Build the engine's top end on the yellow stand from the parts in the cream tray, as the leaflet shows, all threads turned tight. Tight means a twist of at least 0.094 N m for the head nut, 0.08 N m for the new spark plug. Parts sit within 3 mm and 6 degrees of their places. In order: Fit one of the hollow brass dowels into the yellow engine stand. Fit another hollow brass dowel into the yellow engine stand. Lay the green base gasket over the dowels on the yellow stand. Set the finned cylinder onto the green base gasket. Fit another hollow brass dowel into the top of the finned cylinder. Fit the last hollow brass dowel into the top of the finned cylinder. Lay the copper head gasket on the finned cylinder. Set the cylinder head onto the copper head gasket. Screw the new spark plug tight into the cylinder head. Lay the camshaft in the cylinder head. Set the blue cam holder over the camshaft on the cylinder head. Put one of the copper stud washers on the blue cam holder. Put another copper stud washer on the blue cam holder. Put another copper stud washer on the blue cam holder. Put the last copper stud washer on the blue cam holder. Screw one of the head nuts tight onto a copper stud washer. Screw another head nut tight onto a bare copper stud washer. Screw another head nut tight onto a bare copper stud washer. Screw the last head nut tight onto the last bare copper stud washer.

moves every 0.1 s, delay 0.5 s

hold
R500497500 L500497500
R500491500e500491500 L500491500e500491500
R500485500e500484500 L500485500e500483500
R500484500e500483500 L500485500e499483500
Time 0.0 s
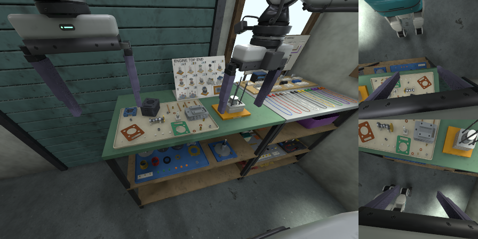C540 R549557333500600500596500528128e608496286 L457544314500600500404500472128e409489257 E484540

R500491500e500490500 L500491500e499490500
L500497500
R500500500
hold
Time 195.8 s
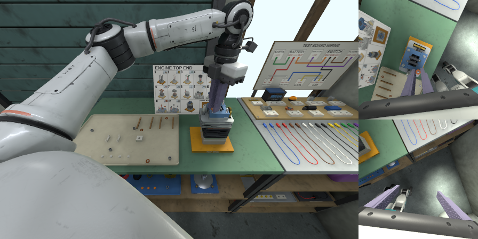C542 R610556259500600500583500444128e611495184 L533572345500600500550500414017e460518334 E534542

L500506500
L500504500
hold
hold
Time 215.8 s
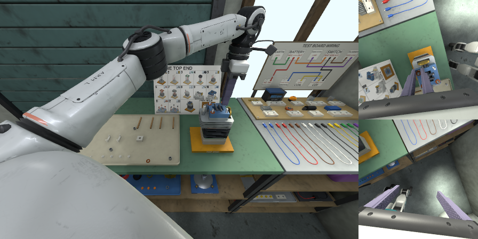C542 R610556259500600500583500444128e611495184 L548573359500600500483500401017e481521328 E534542

L500501500500500500509
hold
hold
hold
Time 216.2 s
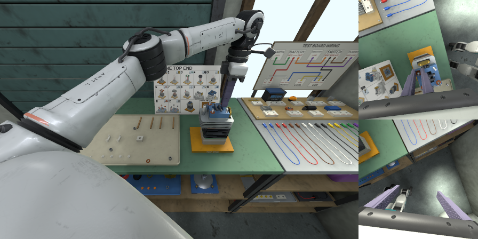C542 R610556259500600500583500444128e611495184 L548575359500600500483500402017e481522329 E534542

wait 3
L500489500
L498478499500499500503
L490475495500494500500
L480481491500489500500
L471490488500485500500
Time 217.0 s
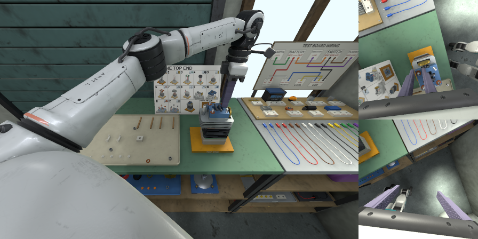C542 R610556259500600500583500444128e611495184 L548575359500600500483500402026e481522329 E534542

L466497485500483500500
L464501484500482500500e455497511
L463503484499481500500
L462508483499481500500
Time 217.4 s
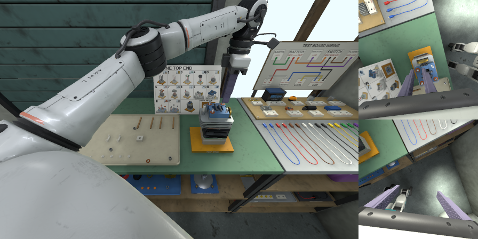C542 R610556259500600500583500444128e611495184 L546568359500600500486500401027e480518328 E534542

L463512483499481501500
L467514486499481501500
L471515488499481500500
L473518488499481500500
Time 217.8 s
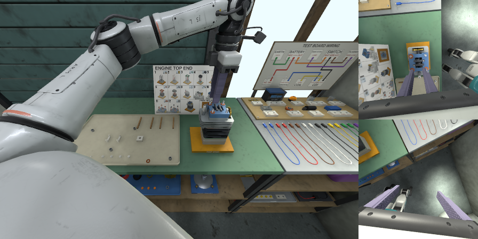C542 R610556259500600500583500444128e611495184 L533566352500600501511501401029e462516334 E534542

L474519488499481500500
L474521488499481501500
L473523488499482501500
L473524489500482500500
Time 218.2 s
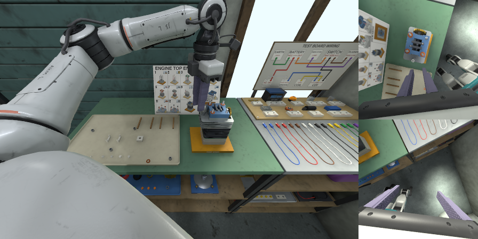C542 R610556259500600500583500444128e611495184 L517570345500600501539501408029e444519336 E534542

L473525489500481500500
L473526488499481500500
L473526488499481500500
L473525488500481501500
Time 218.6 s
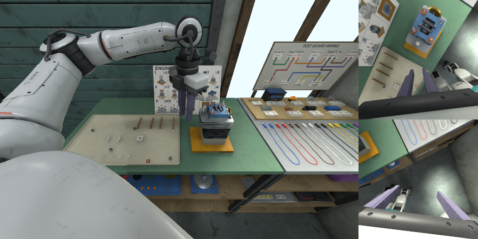C542 R610556259500600500583500444128e611495184 L505579340500600500564500423029e431523335 E534542

L473525488500482501500
L473525488500482500500
L473525488500481500500
L472526488500481500500
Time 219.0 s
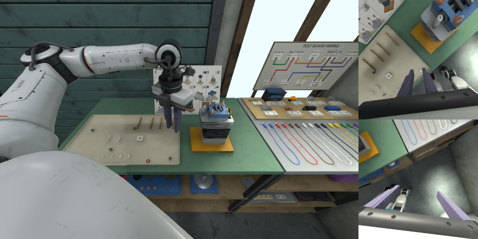C542 R610556259500600500583500444128e611495184 L493590335500600500583500445029e418528332 E534542

L473525489500482500500
L475524489500482500500
L479523490500483500500
L485522493499489500500
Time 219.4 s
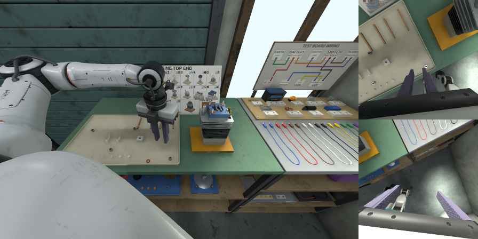C542 R610556259500600500583500444128e611495184 L481601330500600501596500470029e406534326 E534542

L491520497
L496512499500499501500
hold
L500500500
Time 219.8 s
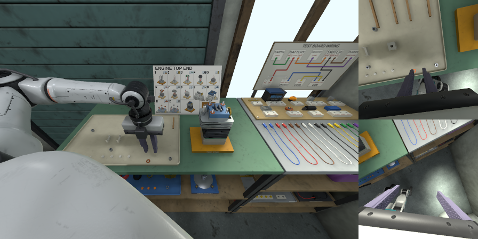C542 R610556259500600500583500444128e611495184 L469612324500600501600500499029e394538317 E534542

hold
hold
hold
hold
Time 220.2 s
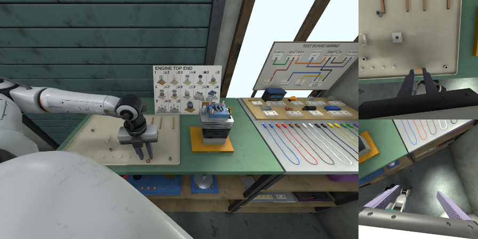C542 R610556259500600500583500444128e611495184 L465620322500600500600500509029e391540314 E534542

L501508500
L501516500
L501516500
L500511500500500499500
L500506500
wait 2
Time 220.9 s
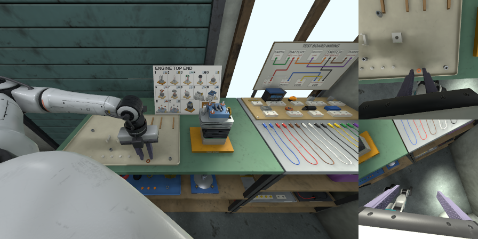C542 R610556259500600500583500444128e611495184 L465622323500600500600500509029e392540315 E534542

L500501500500500500471
hold
hold
hold
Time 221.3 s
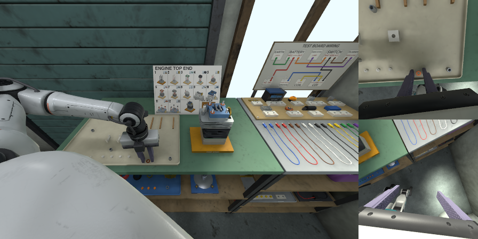C542 R610556259500600500583500444128e611495184 L465627322500600500600500509029e392541315 E534542

hold
hold
hold
hold
L500490499
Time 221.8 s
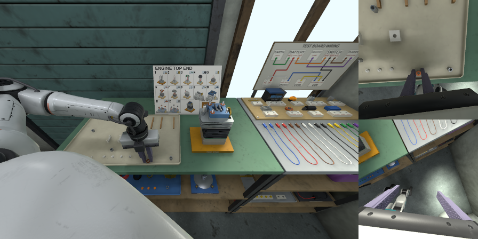C542 R610556259500600500583500444128e611495184 L465627323500600500600500509018e392541315 E534542

L502477500
L511466503500496500500
Re500501500 L520462506499492501500e517488516
L529462509499489501500
L534462510500487500500
L536463510500486500500
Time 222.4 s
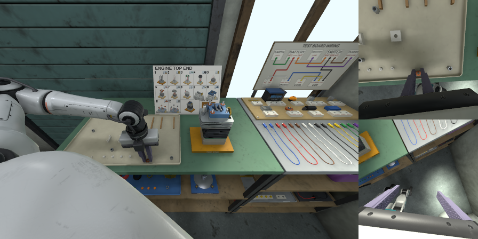C542 R610556259500600500583500444128e611495184 L465624322500600500600500509017e392541315 E534542

L537463510500486500500
L537463510500486500500
L537463511500486499500
L537463511500487499500e535477510
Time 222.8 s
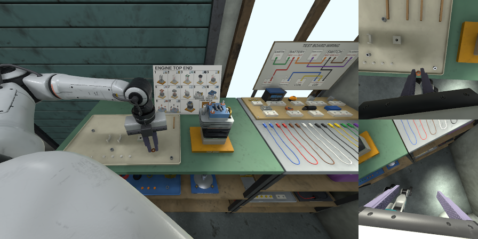C542 R610556259500600500583500444128e611495184 L473609325500600500598500520017e398536321 E534542

L536464511500486500500e537477508
L538466511501485500500e539479506
L541469511501485500500
L544473513501485499500
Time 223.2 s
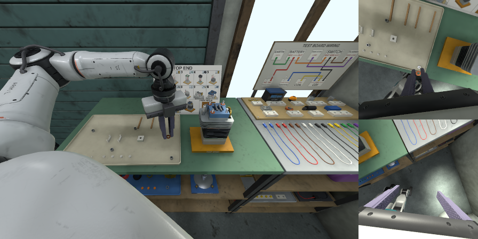C542 R610556259500600500583500444128e611495184 L491590330500600500590501543017e414529330 E534542

L546478513500486499500
L548485514500486500500
L549492515501486500500
L548498515501487499500
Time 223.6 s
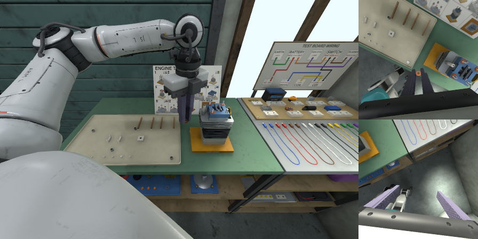C542 R610556259500600500583500444128e611495184 L508575335500600500579500562017e431519334 E534542

L544502514501488499500
L532508510501491499500
L519512506501495499500
L507509504
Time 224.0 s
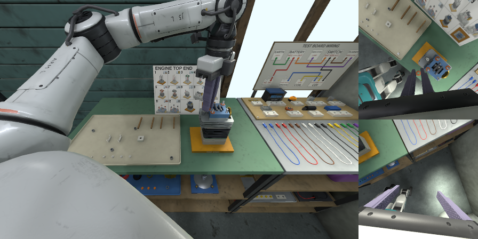C542 R610556259500600500583500444128e611495184 L526566340499600499565501576017e453513334 E534542

L501504502
hold
hold
hold
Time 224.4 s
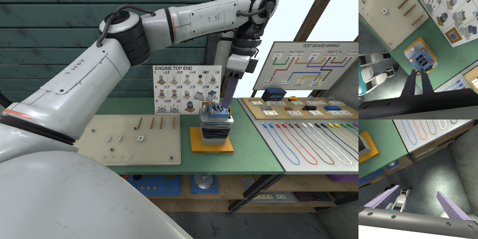C542 R610556259500600500583500444128e611495184 L544567345499600499551501586017e472513330 E534542

L500504501
L500507502501500500500
L501508501
L501506500
L500504500
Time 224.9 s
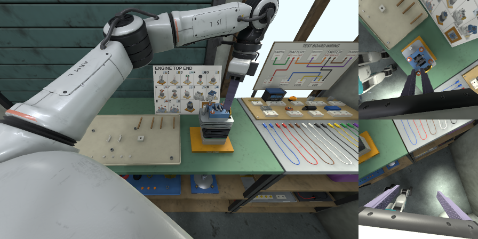C542 R610556259500600500583500444128e611495184 L546569346500600500550500587017e474514330 E534542

hold
hold
hold
L500504500
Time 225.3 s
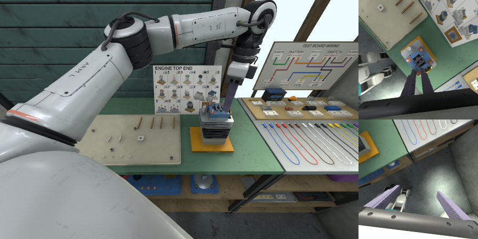C542 R610556259500600500583500444128e611495184 L546571346500600501550499587017e473515330 E534542

L500508500
L500508500
L500506500
hold
L500502500
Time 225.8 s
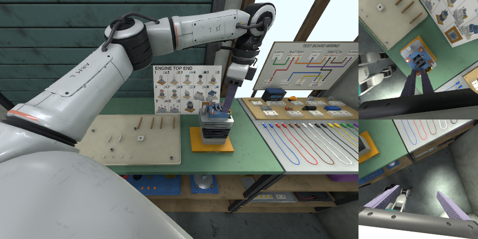C542 R610556259500600500583500444128e611495184 L546573346500600501550499587017e473515330 E534542

hold
hold
L500502500500500500510
L500502500500500500509
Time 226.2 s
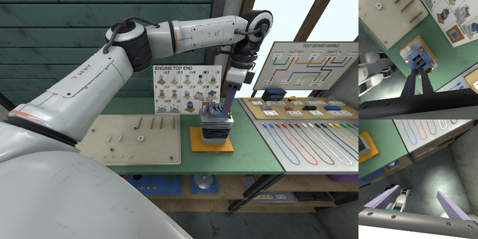C542 R610556259500600500583500444128e611495184 L546575346500600501550499587017e473517331 E534542

hold
hold
hold
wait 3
L499490499
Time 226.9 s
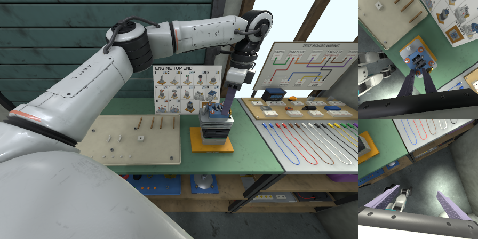C542 R610556259500600500583500444128e611495184 L546575346500600500549499587026e473517331 E534542

L496478498500501501500
L484475493500504500497
L468481487500508500500
L455490483500511500500
L451499481499512500500
L451510480499512501500
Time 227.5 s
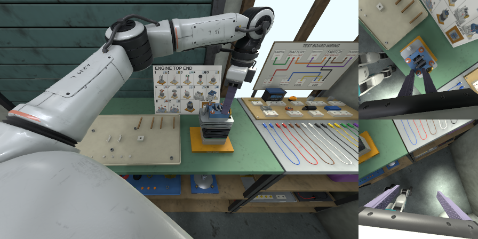C542 R610556259500600500583500444128e611495184 L546572346500600501550500587026e473516330 E534542

L453520481499513501500
L457529482499514501500e458514502
L462535484498514501500e462516500
L466540486498514501500
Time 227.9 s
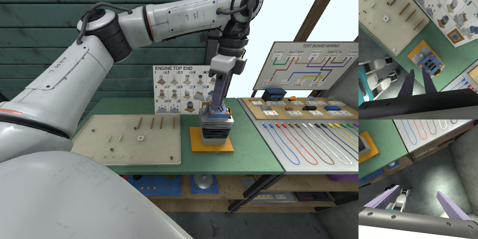C542 R610556259500600500583500444128e611495184 L531566340501600501561498580024e460512333 E534542

L469543487499514501500
L470545488500513501500
L472544489500512501500
L477541490499510500500
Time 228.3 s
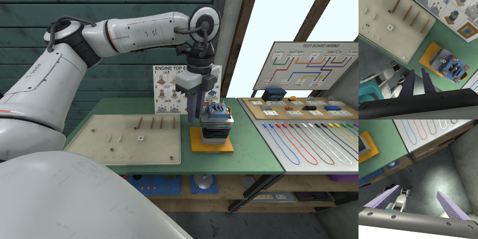C542 R610556259500600500583500444128e611495184 L514573333501600501573499568023e439517335 E534542

L483537493499508500500
L490534496
L496531498
L498528499500500500500e503507501
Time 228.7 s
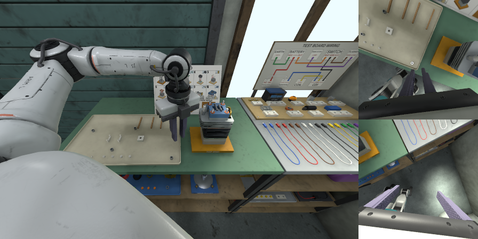C542 R610556259500600500583500444128e611495184 L499592327500600500586500551023e425526334 E534542

L499523500
L500513500
hold
L501500500
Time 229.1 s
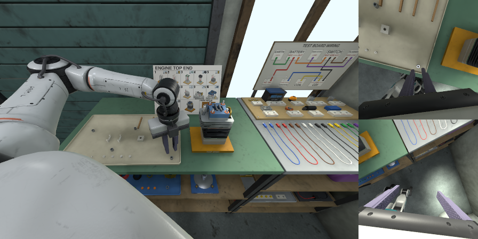C542 R610556259500600500583500444128e611495184 L491611324500600500591501541023e418534332 E534542

L500500500
hold
hold
hold
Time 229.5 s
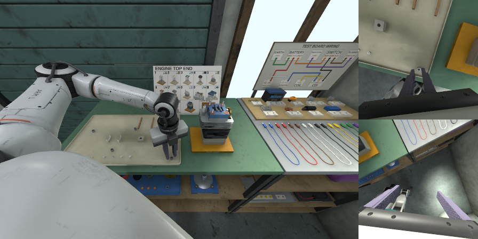C542 R610556259500600500583500444128e611495184 L491619324500600500591500541023e418537333 E534542

L501507501500496500500
L501514502501493500500
L501515502501495500500
L501512500500498500500
L500507500
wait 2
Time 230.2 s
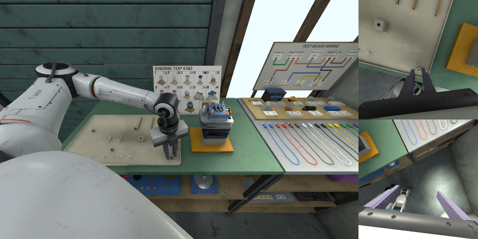C542 R610556259500600500583500444128e611495184 L491620324500600500590500543023e418538333 E534542

L500499500500500500477
hold
L500500500
hold
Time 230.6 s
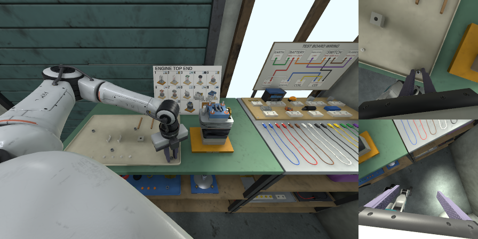C542 R610556259500600500583500444128e611495184 L492626324499600500588500547023e420540333 E534542

hold
hold
hold
hold
L500488500
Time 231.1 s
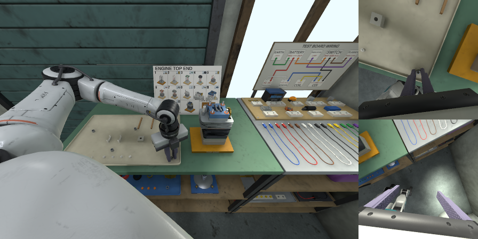C542 R610556259500600500583500444128e611495184 L492626324500600500588500547013e419540333 E534542

L500474500
L500464500
L500459500
L501456500e498481498
L504456502500499500500e503481499
